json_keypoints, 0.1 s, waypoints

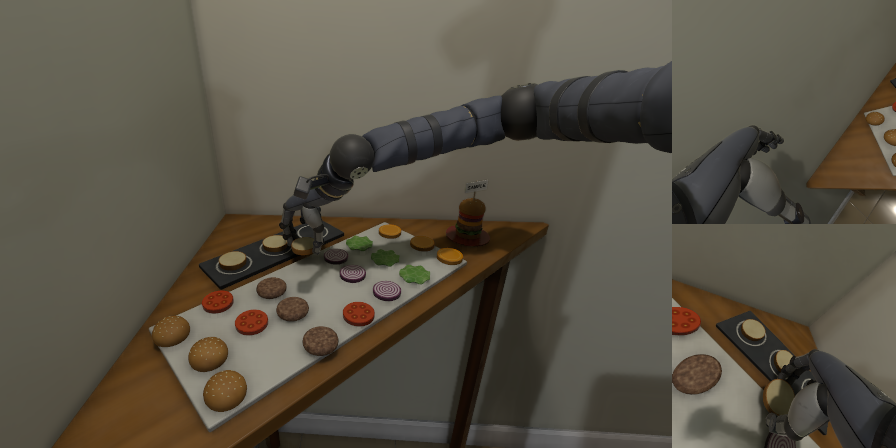R 623 -306 49, 0 0 -100, 97 -24 0, 47, tips 16 15 125, 24 76 126, 6 76 126, -10 41 63, -22 39 56. L 586 229 325, 0 0 -100, -100 0 0, 96, tips 15 12 123, 21 -106 124, 4 -106 125, -13 -107 122, -28 -104 102. Camera 292 272 443, 36 -80 -47, -91 -40 -1
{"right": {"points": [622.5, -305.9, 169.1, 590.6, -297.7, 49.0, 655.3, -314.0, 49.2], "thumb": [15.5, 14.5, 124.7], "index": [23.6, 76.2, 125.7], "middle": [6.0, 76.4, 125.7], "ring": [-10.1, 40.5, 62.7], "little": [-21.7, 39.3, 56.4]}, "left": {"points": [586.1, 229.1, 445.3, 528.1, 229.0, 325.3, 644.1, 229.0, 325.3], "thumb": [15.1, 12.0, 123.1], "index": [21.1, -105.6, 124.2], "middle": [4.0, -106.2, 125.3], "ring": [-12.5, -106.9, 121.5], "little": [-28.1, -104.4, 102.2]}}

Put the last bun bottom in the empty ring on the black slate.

{"right": {"points": [644.0, -376.7, 165.5, 619.5, -370.5, 45.3, 669.9, -382.5, 45.6], "thumb": [16.0, 18.1, 124.6], "index": [23.4, 75.3, 125.6], "middle": [6.0, 74.2, 125.5], "ring": [-10.1, 40.2, 62.6], "little": [-21.4, 39.2, 56.1]}, "left": {"points": [586.4, 227.8, 445.4, 528.3, 228.0, 325.4, 644.3, 227.6, 325.3]}}
